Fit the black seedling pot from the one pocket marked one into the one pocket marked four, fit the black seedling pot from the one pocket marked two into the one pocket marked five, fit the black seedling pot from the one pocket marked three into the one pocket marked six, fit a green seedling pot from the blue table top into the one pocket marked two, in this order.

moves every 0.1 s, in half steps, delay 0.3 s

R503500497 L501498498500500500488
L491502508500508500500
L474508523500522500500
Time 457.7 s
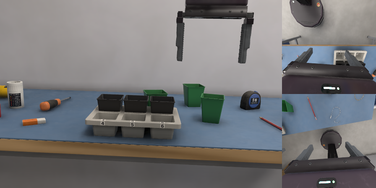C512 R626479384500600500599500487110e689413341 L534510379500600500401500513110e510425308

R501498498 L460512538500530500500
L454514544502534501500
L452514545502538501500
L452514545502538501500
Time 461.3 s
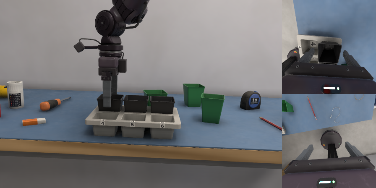C512 R626479384500600500599500487110e689412341 L479546431500600500505500600087e518446365

hold
hold
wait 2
L504494495
hold
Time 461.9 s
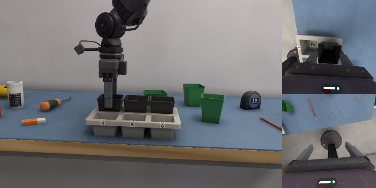C512 R626479384500600500599500487110e689412341 L479546431500600500505500600068e518446365

hold
hold
L503480497
L503458497
L504436495
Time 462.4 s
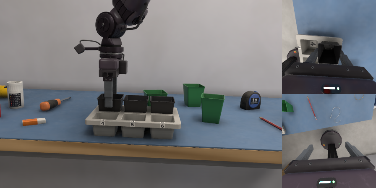C512 R626479384500600500599500487110e689412341 L479546431500600500505500600068e518446365

L502426488
L499438470
L498458449
L495482431
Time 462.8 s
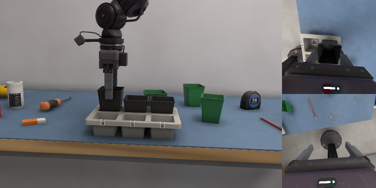C512 R626479384500600500599500487110e689412341 L479536431500600500505500600068e520439362

L496498423
L499508439
L502510463
L503506484
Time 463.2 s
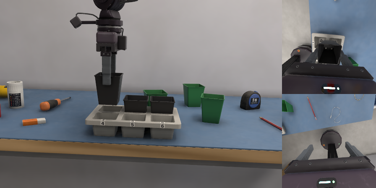C512 R626479384500600500599500487110e689412341 L478529419500600501505499600068e516431350

L502500494
hold
hold
L501522496
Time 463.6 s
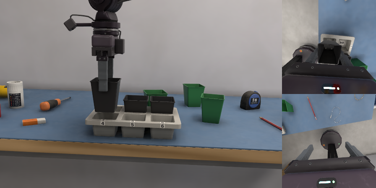C512 R626479384500600500599500487110e689412341 L478531412500600500505500600068e515430347

L501548498
L501558498
L499550497
L501538498
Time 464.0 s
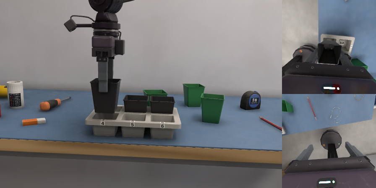C512 R627479384500600500599500487110e689412341 L478535412500600500505500600068e513433348

L503524497502500501530
L503512497
hold
hold
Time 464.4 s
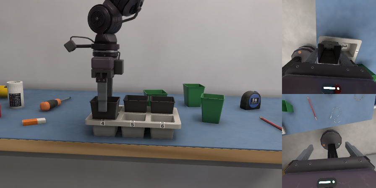C512 R626479384500600500599500487110e689412341 L477545412500600500505500600068e511437350

hold
hold
hold
hold
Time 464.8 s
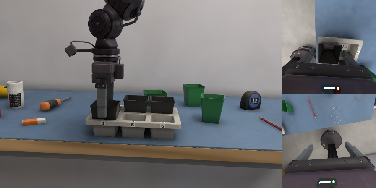C512 R626479384500600500599500487110e689412341 L478546412500600500505500600098e511438350

L501474496e513488506
L504452499e518476502
L518436510e522474503
L533438521e526478511
L550460540e527490526
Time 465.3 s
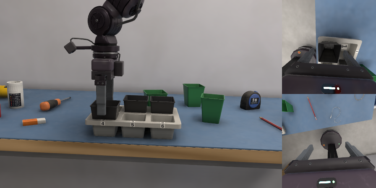C512 R626479384500600500599500487110e689412341 L478541413500600501505499600098e513435349

L563488552e527504540
L563502552e526510544
L557504546e520514540
L542502533500500500500e512516529
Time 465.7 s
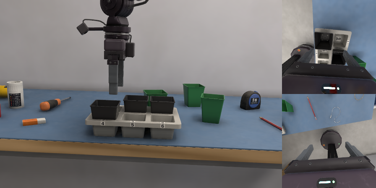C512 R627479384500600500599500487110e689413340 L488533421500600500505500600098e518431353

L527500519e504518520
L513498506e500514513
L504498499
hold
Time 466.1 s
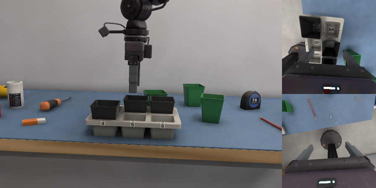C512 R627479384500600500599500487110e689412341 L497534430500600500505500600098e521433359

hold
L503516499
L503534499
L501542498
L501538498500500500466
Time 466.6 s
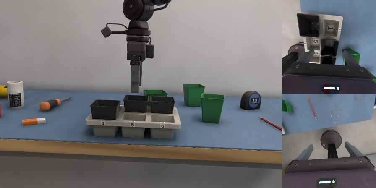C512 R626479384500600500599500487110e689413341 L497535430500600500505500600098e521435359

L501530496
L503520497
L503510497
hold
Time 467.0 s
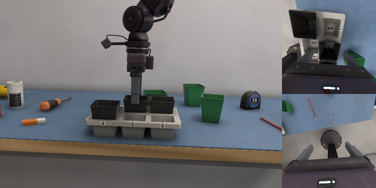C512 R626479384500600500599500487110e689413341 L497544430500600499505501600098e519439362

hold
hold
hold
L501480498
